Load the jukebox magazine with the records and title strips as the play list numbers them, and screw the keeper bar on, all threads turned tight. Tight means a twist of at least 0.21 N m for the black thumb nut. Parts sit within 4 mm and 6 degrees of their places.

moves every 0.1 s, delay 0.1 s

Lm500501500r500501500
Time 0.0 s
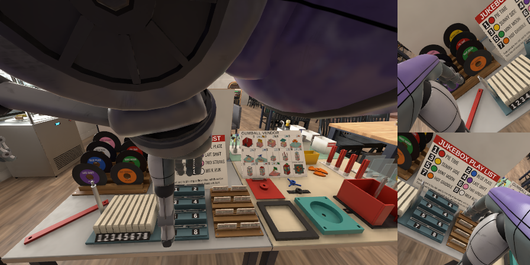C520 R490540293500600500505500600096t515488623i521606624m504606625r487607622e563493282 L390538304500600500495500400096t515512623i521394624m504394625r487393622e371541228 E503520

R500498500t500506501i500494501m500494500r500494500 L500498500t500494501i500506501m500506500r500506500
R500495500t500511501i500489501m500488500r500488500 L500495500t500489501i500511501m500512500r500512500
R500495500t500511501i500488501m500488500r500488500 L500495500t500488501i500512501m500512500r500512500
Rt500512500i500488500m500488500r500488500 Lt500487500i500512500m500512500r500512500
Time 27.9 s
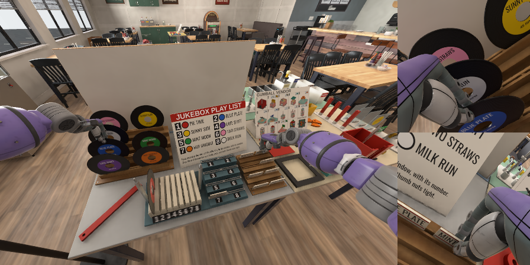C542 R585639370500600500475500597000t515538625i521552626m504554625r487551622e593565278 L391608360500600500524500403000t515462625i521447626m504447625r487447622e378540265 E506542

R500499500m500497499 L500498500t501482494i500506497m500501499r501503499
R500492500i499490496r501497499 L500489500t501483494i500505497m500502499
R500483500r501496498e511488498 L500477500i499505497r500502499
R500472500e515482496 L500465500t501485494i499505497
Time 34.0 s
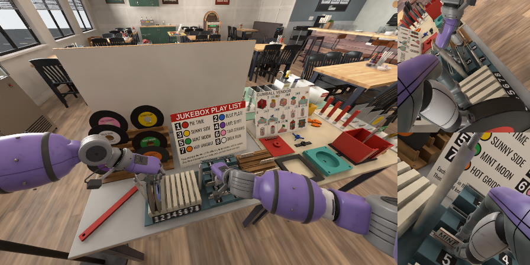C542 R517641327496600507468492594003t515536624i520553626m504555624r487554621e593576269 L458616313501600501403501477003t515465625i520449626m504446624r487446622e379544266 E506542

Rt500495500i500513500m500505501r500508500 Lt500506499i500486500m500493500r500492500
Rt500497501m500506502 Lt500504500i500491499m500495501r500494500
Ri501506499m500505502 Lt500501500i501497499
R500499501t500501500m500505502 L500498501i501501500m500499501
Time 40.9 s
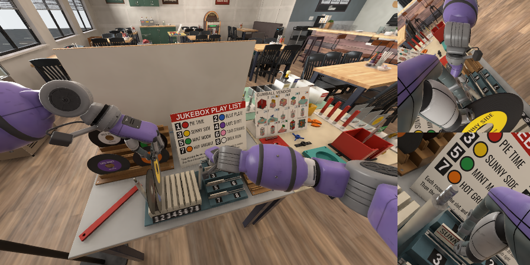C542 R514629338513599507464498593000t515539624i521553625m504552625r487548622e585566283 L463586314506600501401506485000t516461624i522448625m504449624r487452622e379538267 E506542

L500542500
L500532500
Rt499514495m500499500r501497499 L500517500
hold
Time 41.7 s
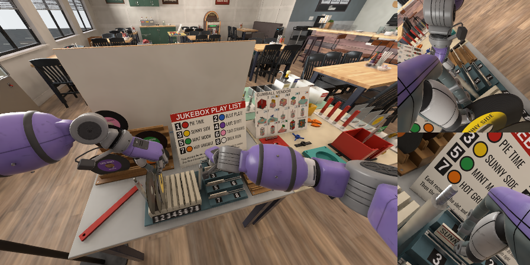C542 R514629338513599507464498593000t515539624i521553625m504552625r487548622e585566282 L463599314506600501401506486000t516462624i522449626m504449624r488452622e379542268 E506542

R501505501498495499500 L501502501500504501500
R501505501 L501505501e502499505
R500504500 L500507500
R499504500t499513495m500499500r501496498 L500509500
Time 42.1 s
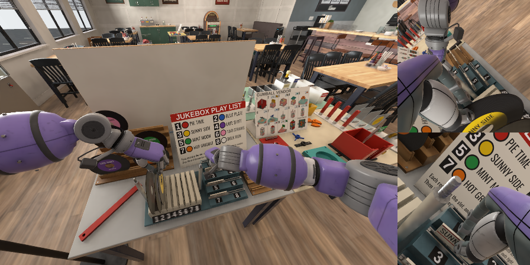C542 R514631338513599506460500591000t515539624i521553625m504552625r487548622e585566282 L464601314505600501401505489000t516462624i522449626m504449624r488452622e380542269 E506542

R498504500 L500512500
R497505499 L500517500
R497504499500499502500 L500523500
R500504500499499505500 L500523500
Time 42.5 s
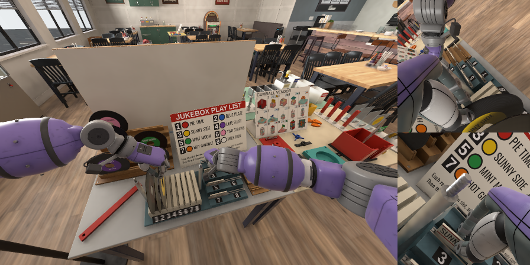C542 R513633338512599506459500591000t515539624i521553625m504552625r487548622e585567282 L464609314505600501401505489000t516462624i522449626m504449624r488452622e381544270 E506542

R503503501498500507500 L500521500
R504503501498501508500 L500517500
R504502501498500508500 L500512500
L500505500
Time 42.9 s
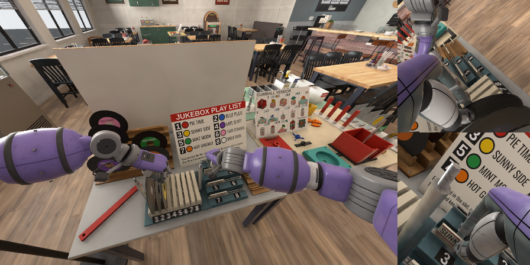C542 R514634338501600503459498591000t515539624i521553625m504551625r487548622e588568280 L464616314505600501401505489000t516462624i522449626m504449624r488452622e382547271 E506542

hold
hold
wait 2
Rt499510496i500494498m500501500r501498499 L500501500t499490497i499507498m501500500r500502499
Rt500503499i500498499m500501500r500499500 Lt500497499i499502499m501500500r500501500
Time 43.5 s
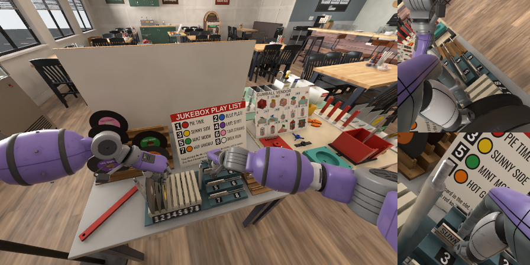C542 R514634338500600503459498591000t515539624i521553625m504551625r488548622e589568279 L464616314505600501401505489000t516462624i522449626m504449624r487452622e382547271 E506542

Rt500499500i500501500r500501500 Lt500501500i500499500m500499500r500499500
Rt500499500i500501500m500501500r500501500 Lt500501500m499499500r500498500
Rt500499500i500502500m500503500r500502500 Lt500502500i500498500m499498500r500498500
Rt500498500i500503500m500504501r500503500 Lt500502500i500498500m500497500r500497500
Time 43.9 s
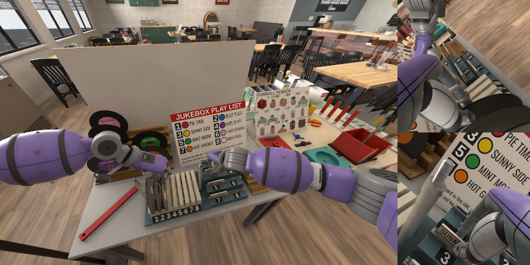C542 R514634338500600503459498591002t515537624i521555625m504551624r488549622e589568279 L464617314505600501401505489001t516464624i522447626m504448624r487451622e382547271 E506542

Rt500495500i500506500m500509501r500508500 Lt500506500i500492500m500492500r500493500
Rt500495500i500506500m500512501r500510500 Li500492500m500492501r501491499
R500501501t500497500i500507500m500513502 Lm500494501r500492499
Ri500507501m500512503r500505500 Lt499503500r500493500
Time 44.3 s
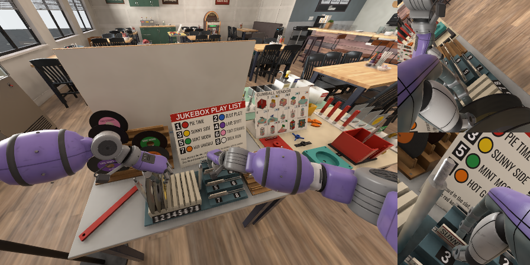C542 R514634338500600502459498591010t515532624i521558624m504557622r488557621e589568279 L464616314505600501401505489014t516468624i522439626m504440625r488442621e382547271 E506542

R500499502t500501500i500507501m499512504r500506501 L499498501t499503500
R501489503i500507502m499512504r500506501 L499489501m500499500
R505479504m499512505r500505501 L499478501t500503501i499500500
R523480504500502501500i500501501m500504502r500501500 L498463501t500501501
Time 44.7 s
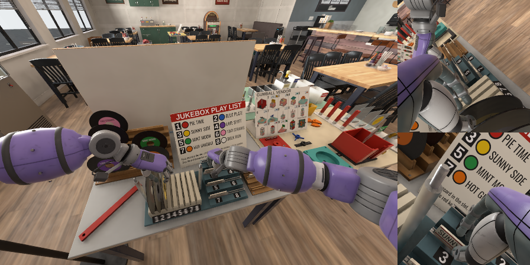C542 R515630338500600503459498591019t515533624i521565626m504568627r488564622e590566279 L463612314505600501401505489018t515471624i522438626m504438625r488438621e381545270 E506542

R543488504499503501500i500497500m500495499r500499500e528482486 L495454502500498500500t500498500
R553494504499503500500i500496499m500493498r500498500e530482481 L482462508499490500500t500497500
R555498505499504500500e527484479 L467478515499480500500
R554500506499504500500m500497500 L454492520499473500500
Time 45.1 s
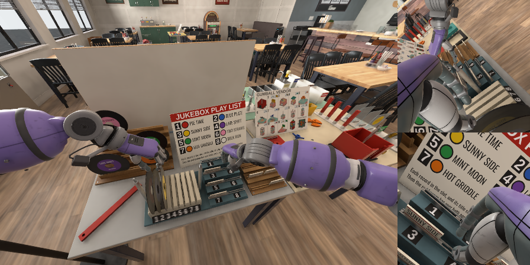C542 R532626340500600502463498593015t515533624i521562625m504563625r488562622e599560274 L458597317505600501402505479016t515469625i521438626m504438625r488438622e378540266 E506542

R557500506500504500500 L446499523499469500500
R556500505500504500500 L445502524499468501500
R556500505499503500500 L447502523499469501500
R555500506499503500500 L452502521499469501500
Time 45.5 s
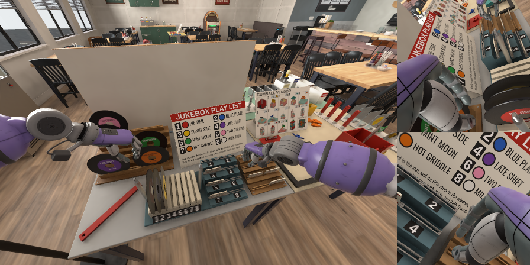C542 R559626342500600501469499595014t515533624i521561625m504561626r488562622e610554262 L433596328504600501425504434015t515469625i521438626m504438625r488438622e373535251 E506542

R556500506500504500500e512487486 L456502519499468501500
R555501505500504500500 L461502517500468501500
R554504505499504499500 L462502516500467501500
R543518504499503499500 L463501516499467501500
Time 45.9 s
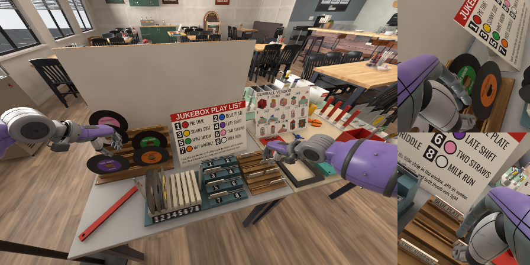C542 R583627344500600500474500597014t515533624i521561625m504561626r488562622e615549257 L415597335502600501463502407015t515469625i521438626m504438625r488438622e372534247 E506542

R529534503 L463502517499468501500
R513540501500501500500 L466503516499468502500
R505538501 L468505515499469502500
R500528500 L474515512500477501500
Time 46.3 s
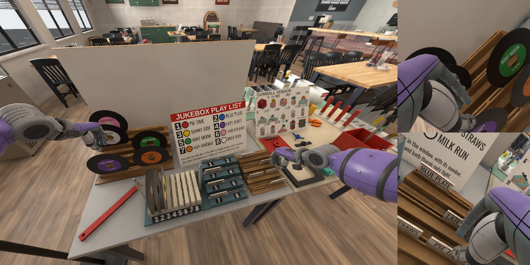C542 R591642345500600500476500597014t515533624i521561625m504561626r488562622e611556259 L400598342501600500510500401015t515469625i521438626m504438625r488438622e373535249 E506542

R500520500 L479527509500484501500
R500510500 L489533505
L497533502500498501500
L500528500
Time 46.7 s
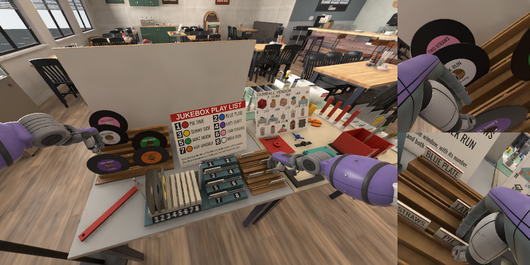C542 R591647345500600500476500597014t515533624i521561625m504561626r488562622e610559261 L394611344500600500525500403015t515469625i521438626m504438625r488438622e374538254 E506542

L501522500e502502508
L500510500
hold
L501502499
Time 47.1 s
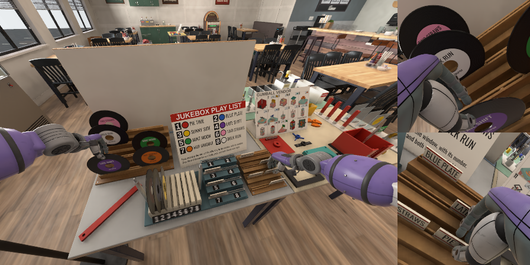C542 R591647345500600500476500597014t515533624i521561625m504561626r488562622e610559261 L394617344500600500525500403015t515469625i521438626m504438625r488438622e375539256 E506542

hold
Rt500502500i500498500m500496499r500497500 Lt500496500i500504500m500503500r500503500
Rt500504500i500496500m500494499r500494500 Lt500494500i500506500m500505500r500505500
Rt500504500 Lt500494500i500507500m500505500r500505500
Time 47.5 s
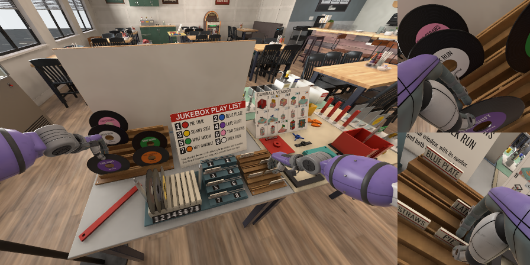C542 R591647345500600500476500597009t515534624i521559625m504558625r488559622e610559261 L394617344500600500525500403009t515465625i521441626m504441625r488440622e375539256 E506542

Rt500504500i500496500m500495500r500494500 Lt500494500i500507500m500505500r500505500
Rt500504500i500496500m500496500r500494500 Lt500494500i500506499m500505500r500505500
Rt500504500i500496500m500496500 Lt500495500m500505500r500505500
Rt499500500i500495500m501500500 Lt500495498i500505498m500500499r500507500
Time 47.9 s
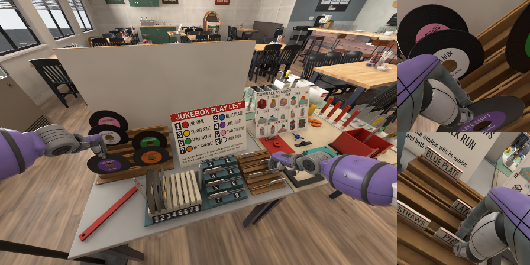C542 R591647345500600500476500597002t515538625i521555625m504553625r488553622e610559261 L394617344500600500525500403000t515461625i521447626m504446626r488446622e375539256 E506542

Rt500502499i500498500m500499500 Lt501489496i500507498m500501499r500506500
Rt500508497i500498499m500498499r500498499 Lt502484493i499509496m501502498r500503499
Rt501514496i500497498m500496499r500497499 Lt502483493i499509496r501504498
R500499500t501516494i499494497m501496498 L500498500i499509497
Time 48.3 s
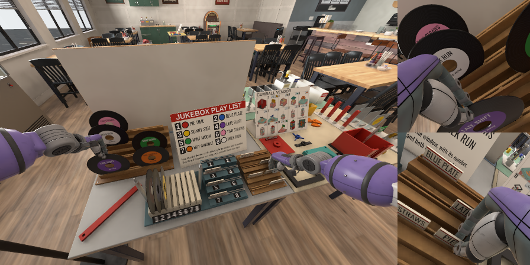C542 R591647345500600500476500597000t515538624i521553625m504553625r487552622e610559261 L394617344500600500524500403000t515460625i521448626m504447624r487448623e375539256 E506542

R500491500r501496498 L500489500t502484494
R500481501m500495498e506488498 L500477500
R500469501t501514495e509482495 L500466500
R500460500i500492497r500499500e511479491 L499458500
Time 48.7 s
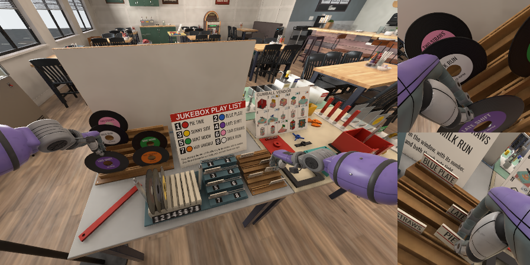C542 R591640345500600500476500597000t516540624i520554625m504552625r488550621e612554259 L394608344500600500525500403000t515460624i522448626m505447624r487449622e374537253 E506542

R500453499i500491497 L500448500
R498452499 L500441500
R488456500500499500500 L500436500
R474464502500498499500 L501436500
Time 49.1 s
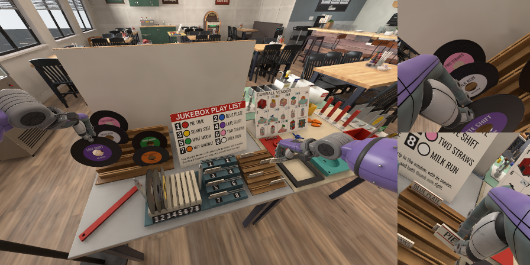C542 R590622345500600500476500597000t516540624i521554625m504552625r488550622e615548256 L394587345500600500525500403000t516460624i522448626m505447624r488450622e373534250 E506542

R459481502500498498500 L504439499
R448494503501498498500 L510444497500502500500
R443500503501497497500e487505523 L521462492500513499500
R443500502501497497500e484505526 L533481487500524499500
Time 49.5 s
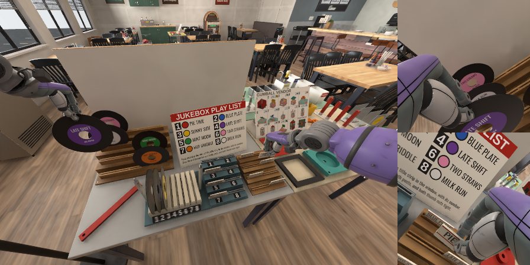C542 R569615346504600502472499596000t516540624i521554625m504552625r488550622e613547261 L399561343500600501517501401000t516460624i522448626m505447624r488450622e373531251 E506542

R442500502501497498500e481507528 L541494484501530499500
R443500502501498498500e478510528 L546499482501532499500
R442500503501498497500e474510530 L549500481501532499500
R442499503502497497500e471509530 L550500482501532499500
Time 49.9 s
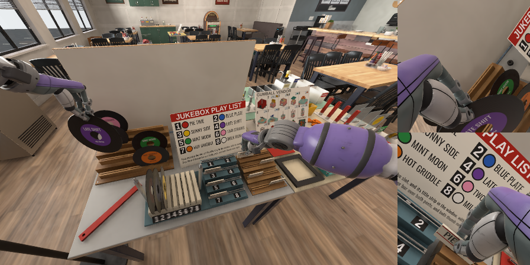C542 R547615347507600503469499595000t516540624i521554625m504552625r488550622e607549270 L415560336501600501478502403000t516460624i522448626m505447624r488450622e373531249 E506542

R443501502502497497500e467509530 L550501482501532499500
R444501502501497498500e464509528 L549501482501532499500
R444503502501497498500e461509527 L550501481500532499500
R448506502501498498500e461510524 L550502481500532499500
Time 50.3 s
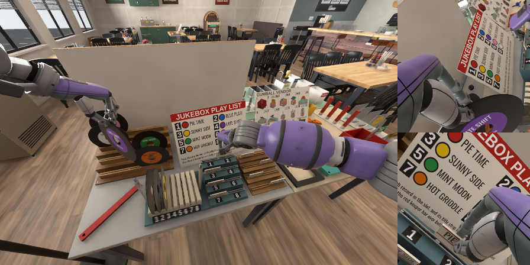C542 R520616349511599506465499594000t516540624i521554625m504552625r488550622e588554286 L439560327502600502431503427000t516460624i522448626m505447624r488450622e374531255 E506542

R467515501501499498500e472512514 L549501482501532498500
R485521500m501495497 L550501482501532498500
R498515500 L546503483500532499500e513500532
R501506500 L540508485500530499500
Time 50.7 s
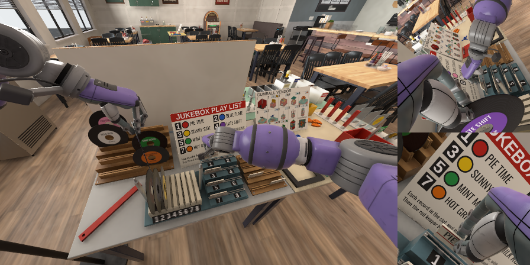C542 R511622349513599506464499593000t516540624i521554625m504551625r488550622e580558289 L459561319504600502406505467000t516460624i522448626m505447624r488450622e379532267 E506542

L530523489500521499500
L520541492500509499500
L510548495i499510496m499500500r501504498
L503548498
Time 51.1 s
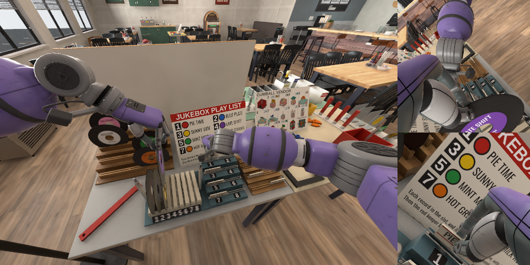C542 R511623349513599507464498593000t516540624i521554625m504551625r488550622e580559289 L469573316505600501401506486000t516460624i522448626m505447624r488450622e382535273 E506542

L500550500500500500500
L500548500m500502499r500503498
L500541500e501509500
L499531500
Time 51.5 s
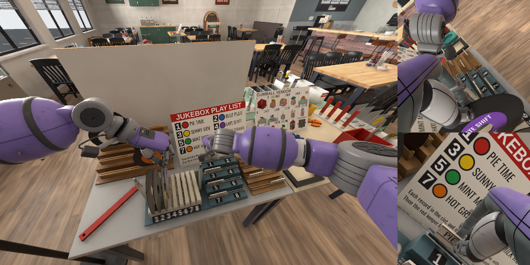C542 R511622349513599507464498593000t516540624i521554625m504551625r488550622e580559289 L469595315506600501401506486000t516460624i522448626m504448624r487451621e382542272 E506542

L499517500
hold
L500500500
hold
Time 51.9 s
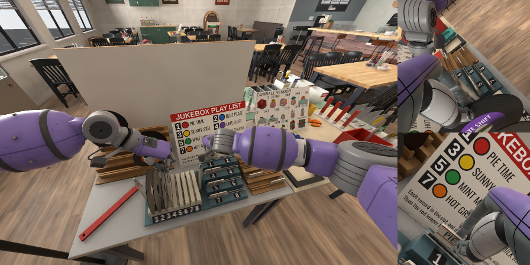C542 R511622349513599507464498593000t516540624i521554625m504551625r488550622e580559289 L469599316506600501401506486000t516460624i522448626m504448624r487451621e382543272 E506542

hold
R501502500502498501500t499513495i499491496 L501501499500501500500
R501504500504496502500 L501502499
R501505499 L501505499
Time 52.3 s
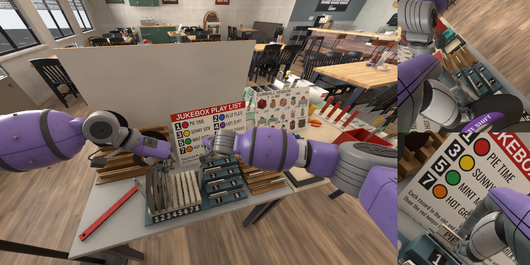C542 R511623349512599509462496592000t516540624i520553625m504551625r488550622e581559289 L469600315506600501401506487000t516460624i522448626m504448624r487451621e382543273 E506542

R500504499 L500507500
R499504500 L500509500
R498505500 L500511500
R497505499500499501500 L500517500
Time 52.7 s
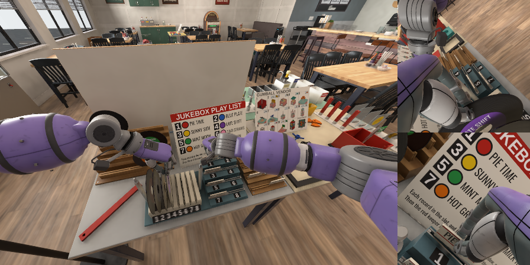C542 R511625349511599511461495592000t515540624i520553625m504551625r488550622e582560288 L469603315506600501401506487000t516460624i522448626m504448624r487451621e383545273 E506542

R497505499500499502500 L500523500
R500505500499500504500 L500524500t500485495i498511496r501502499
R503504501498501507500 L500522500
R504504501498500509500 L500517500
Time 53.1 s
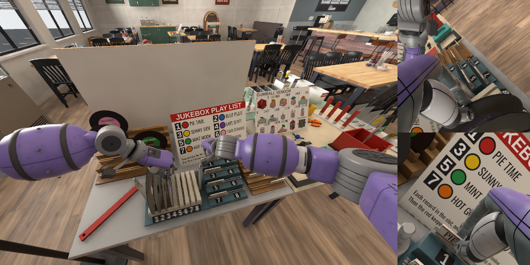C542 R511627349505599509461493592000t515540624i520553625m504551625r488550622e583562286 L469613315506600501401506487000t516460625i522448626m504448624r488450621e384549273 E506542

R504504501498500508500 L500511500
R503502500499500505500 L500505500
hold
R500500500 L500500500
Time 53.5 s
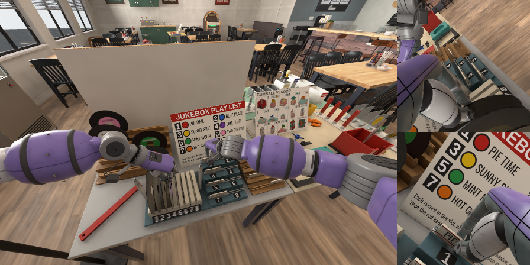C542 R511628349497600507461492592000t515540624i520553625m504551625r488550622e585563284 L469616315506600501401506487000t516460625i521448626m504448624r488450621e384550274 E506542

Lt500484494r500501499
Rt500510497i500494497m500497498 Lt500488496i499508497
Rt500503499i500498499m500499499 Lt500496499i500503499m500501500r500501500
Rt500499500i500501500m500501500r500501500 Lt500501500i500499500m500499500r501500500
Rt500499500i500501500m500501500r500502500 Lt500501500i500499500m500498500r500499500
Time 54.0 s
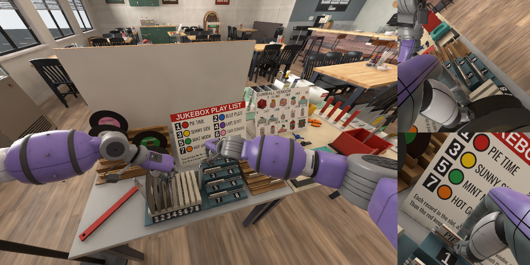C542 R511628349497600507461492592000t515539624i520554625m504552625r488550622e585563284 L470616315506600501401506487000t515461625i522447626m504448624r488450621e384550274 E506542

Rt500498500i500502500m500502500r500503500 Lt500502500i500498500m500498500r500498500
Rt500498500i500502500m500502500r500503500 Lt500502500i500498500m500497500r500497500
Rt500495500i500505500m500507500r500507500 Lt500505499i500494499m500494500r500492500
Rm500507500r500508500 Lt500506500i499492500m500492501r500492500
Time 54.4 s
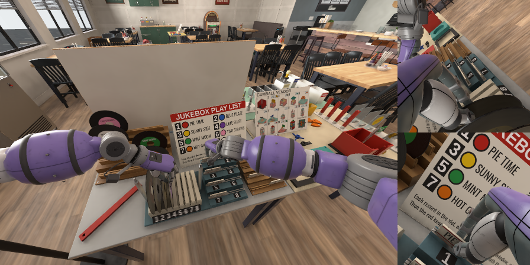C542 R511628349497600507461492592004t515536624i520557625m504555625r488554622e585563284 L470616315506600501401506487004t515464625i522445626m504445624r488447621e384550274 E506542

Rr500507500 Li499494499m500495501r500492500
Lt500502500
Ri501501500
hold
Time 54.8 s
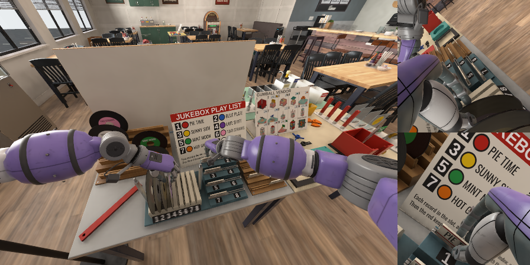C542 R511628349497600508461492592013t515533624i520560625m504561625r488561622e585563284 L470616315506600501401506487014t516468625i521438625m504439625r488438621e384550274 E506542

R500498500 L500498500r499500500
R501489500 L500489500t499501500
R505480499 L499477500
R520479496499501500500 L499461502
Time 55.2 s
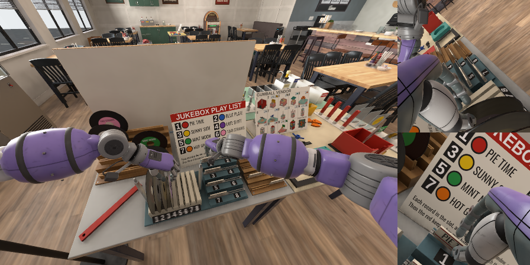C542 R512624349497600508461492592013t516532624i521561625m504561625r488562622e587561284 L469612315506600501401506487015t515468624i521438625m504439625r487438621e383548273 E506542

R538485493498502499500e529483486 L497453507500499500500e495481498
R549493491498503499500e534484479 L490463518499489500500
R553498490499503500500e535486474 L483478530499477500500
R554500490498503500500 L477492540499470500500
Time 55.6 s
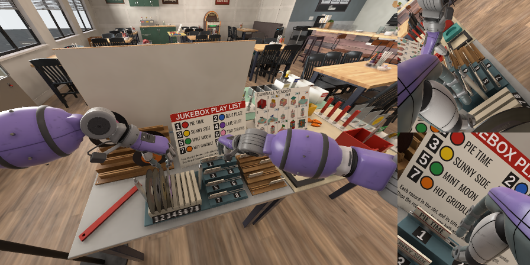C542 R531620345498600506465494593014t516532624i521561625m504561625r488562622e600555276 L465596323505600501405505470015t515468624i521438625m504439625r487438621e381542271 E506542

R552499490 L475498545499469501500
R554500490498503499500 L473501548499467501500
R554501490498503499500 L475502546499466501500
R553500490498503500500 L478502540499466501500
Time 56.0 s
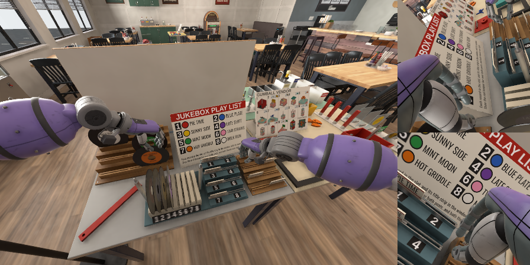C542 R554619340499600504468496595014t516532624i521561625m504561625r488562622e611550263 L454596342504600501429504430015t515468624i521438625m504439625r487438621e382542273 E506542

R554500490499503500500e518486472 L480501535500466501500
R553500490499503499500e515486474 L482501533500467501500
R554500490498503499500e512488475 L482501533500467501500
R553502491498503499500e510491477 L482501532499467502500
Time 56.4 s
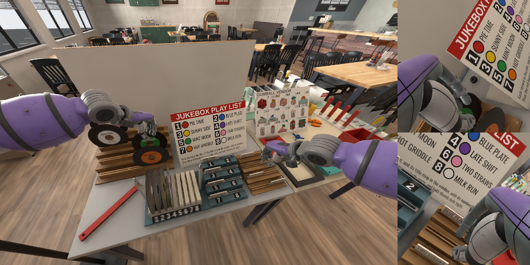C542 R577619336499600502472498596014t516532624i521561625m504561625r488562622e618545251 L446596357502600501471502404015t515468624i521438625m504439625r487438621e386543278 E506542

R550506491498503500500e507494481 L483502531499467502500e517502522
R536521493499502500500e502502492 L486504527499467501500e518503522
R523537496 L488504524500469501500e519504521
R510547498 L491517517499481502500e515508515
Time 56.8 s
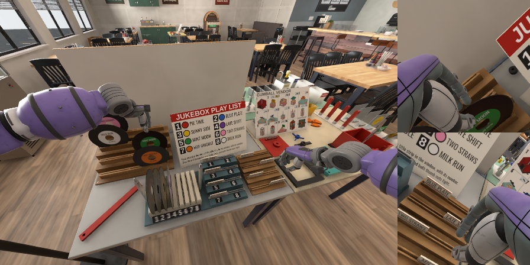C542 R592626333499600500475500597014t516532624i521561625m504561625r488562622e620544246 L440597367501600500513500401015t515468624i521438625m504439625r487438621e391544285 E506542

R503546500 L493525512500493502500
R500542500 L496527506
R499535500 L499521501
R500527500 L500512499
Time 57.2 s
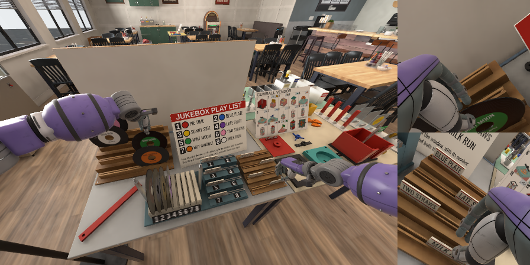C542 R594644333500600500475500597014t516532624i521561625m504561625r488562622e617551251 L438606371500600500525500403015t515468624i521438625m504439625r487438621e396547289 E506542

R500519500
R500510500
hold
hold
